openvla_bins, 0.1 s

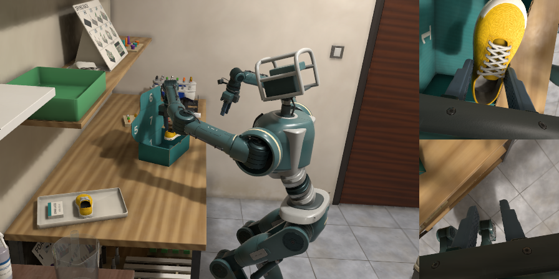R 76 -140 2072, -29 83 48, 48 -31 82, 30. L -177 -44 1902, 0 93 36, 93 13 -33, 44. Base. Camera 1630, 7 -92 -38

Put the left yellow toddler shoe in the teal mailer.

128 128 128 128 128 128 71 128 141 133 128 128 128 70 128 128 128
